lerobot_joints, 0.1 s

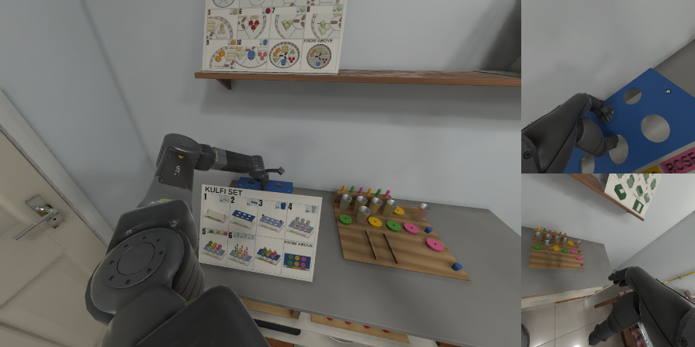R joints 126 50 -63 103 96 -115 55, 352 -233 587, 0 0 -100, 100 0 0, 96, tips 15 -12 123, 21 106 124, 4 106 125, -13 107 122, -28 104 102. L joints 92 70 -123 76 58 -38 71, 497 586 86, 1 -1 -100, -76 -65 0, 26, tips 15 -26 124, 24 -66 125, 6 -67 125, -10 -43 56, -22 -41 51. Torso joints 393. Base. Head 50 35. Camera 48 70 662, 52 63 -58, 77 -64 0
{"right_j1.pos": 126.0, "right_j2.pos": 49.8, "right_j3.pos": -63.3, "right_j4.pos": 103.5, "right_j5.pos": 96.0, "right_j6.pos": -115.2, "right_j7.pos": 55.0, "right_grip.pos": 100, "right_thumb_x.pos": 15.0, "right_thumb_y.pos": -12.0, "right_thumb_z.pos": 123.1, "right_index_x.pos": 21.1, "right_index_y.pos": 105.7, "right_index_z.pos": 124.2, "right_middle_x.pos": 4.0, "right_middle_y.pos": 106.3, "right_middle_z.pos": 125.3, "right_ring_x.pos": -12.5, "right_ring_y.pos": 106.7, "right_ring_z.pos": 121.6, "right_little_x.pos": -28.1, "right_little_y.pos": 104.4, "right_little_z.pos": 102.2, "left_j1.pos": 91.8, "left_j2.pos": 70.0, "left_j3.pos": -122.5, "left_j4.pos": 75.6, "left_j5.pos": 58.4, "left_j6.pos": -38.3, "left_j7.pos": 71.4, "left_grip.pos": 27, "left_thumb_x.pos": 14.9, "left_thumb_y.pos": -26.0, "left_thumb_z.pos": 123.9, "left_index_x.pos": 23.6, "left_index_y.pos": -66.4, "left_index_z.pos": 125.1, "left_middle_x.pos": 6.1, "left_middle_y.pos": -66.5, "left_middle_z.pos": 124.8, "left_ring_x.pos": -9.8, "left_ring_y.pos": -43.3, "left_ring_z.pos": 55.7, "left_little_x.pos": -21.8, "left_little_y.pos": -41.4, "left_little_z.pos": 50.9, "t1.pos": 393.2, "forward.pos": 0.0, "left.pos": 0.0, "turn_left.pos": 0.0, "pan.pos": 50.4, "tilt.pos": 35.5}

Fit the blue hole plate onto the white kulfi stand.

{"right_j1.pos": 126.0, "right_j2.pos": 49.9, "right_j3.pos": -63.3, "right_j4.pos": 103.5, "right_j5.pos": 96.0, "right_j6.pos": -115.2, "right_j7.pos": 55.0, "right_grip.pos": 100, "right_thumb_x.pos": 14.9, "right_thumb_y.pos": -12.0, "right_thumb_z.pos": 123.1, "right_index_x.pos": 21.1, "right_index_y.pos": 105.6, "right_index_z.pos": 124.3, "right_middle_x.pos": 3.9, "right_middle_y.pos": 106.3, "right_middle_z.pos": 125.3, "right_ring_x.pos": -12.6, "right_ring_y.pos": 106.7, "right_ring_z.pos": 121.6, "right_little_x.pos": -28.2, "right_little_y.pos": 104.3, "right_little_z.pos": 102.2, "left_j1.pos": 90.7, "left_j2.pos": 69.5, "left_j3.pos": -122.5, "left_j4.pos": 75.0, "left_j5.pos": 57.8, "left_j6.pos": -37.5, "left_j7.pos": 72.4, "left_grip.pos": 11, "left_thumb_x.pos": 16.3, "left_thumb_y.pos": -40.3, "left_thumb_z.pos": 119.8, "left_index_x.pos": 22.7, "left_index_y.pos": -58.8, "left_index_z.pos": 123.0, "left_middle_x.pos": 5.8, "left_middle_y.pos": -59.0, "left_middle_z.pos": 121.8, "left_ring_x.pos": -9.9, "left_ring_y.pos": -43.6, "left_ring_z.pos": 55.5, "left_little_x.pos": -21.0, "left_little_y.pos": -40.5, "left_little_z.pos": 51.7, "t1.pos": 393.2, "forward.pos": 0.0, "left.pos": -0.2, "turn_left.pos": 0.0, "pan.pos": 50.4, "tilt.pos": 35.4}
